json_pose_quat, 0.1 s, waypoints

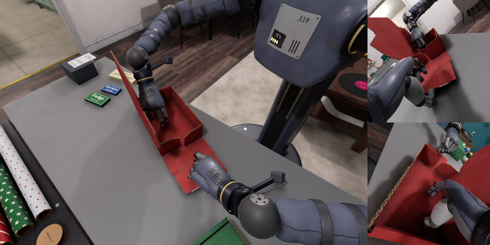R 519 -135 17, 1 0 -100, 7 100 0, 67, tips 15 7 124, 24 88 125, 6 88 125, -10 40 65, -21 39 58. L 500 142 17, 5 -38 -93, -10 92 -38, 27, tips 16 -17 107, 16 -75 107, 6 -44 74, -10 -40 66, -22 -39 60. Base. Camera 644 337 526, -28 -59 -75, -88 47 -5
{"right": {"position": [0.519, -0.135, 0.017], "rotation": [0.004, 0.036, 0.999, 0.002], "gripper": 0.067, "thumb": [0.015, 0.007, 0.124], "index": [0.024, 0.088, 0.125], "middle": [0.006, 0.088, 0.125], "ring": [-0.010, 0.040, 0.065], "little": [-0.021, 0.039, 0.058]}, "left": {"position": [0.500, 0.142, 0.017], "rotation": [0.012, -0.055, 0.980, -0.193], "gripper": 0.027, "thumb": [0.016, -0.017, 0.107], "index": [0.016, -0.075, 0.107], "middle": [0.006, -0.044, 0.074], "ring": [-0.010, -0.040, 0.066], "little": [-0.022, -0.039, 0.060]}, "base": [0.000, 0.000, 0.000]}

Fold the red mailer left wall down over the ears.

{"right": {"position": [0.518, -0.139, 0.005], "rotation": [-0.002, 0.036, 0.999, 0.000], "gripper": 0.072, "thumb": [0.015, 0.003, 0.124], "index": [0.024, 0.090, 0.125], "middle": [0.006, 0.090, 0.126]}, "left": {"position": [0.500, 0.123, 0.042], "rotation": [0.010, -0.054, 0.978, -0.201], "gripper": 0.025, "thumb": [0.017, -0.021, 0.106], "index": [0.016, -0.074, 0.107], "middle": [0.006, -0.044, 0.075], "little": [-0.021, -0.039, 0.060]}}
